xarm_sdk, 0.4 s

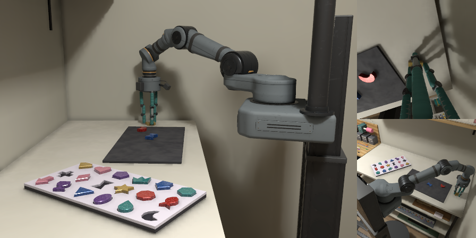R 614 -338 840, -1 1 -100, 58 -81 -1, 40. Base. Camera 26 1242 1197, 27 -94 -20, -96 -28 0
arm.set_servo_cartesian([614.0, -337.8, 840.1, -179.3, -0.1, 35.5])
arm.set_gripper_position(264)
base.move(0.0, 0.0, 0.0)

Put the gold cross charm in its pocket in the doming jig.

arm.set_servo_cartesian([614.0, -330.3, 859.9, -179.6, 0.0, 35.5])
arm.set_gripper_position(198)
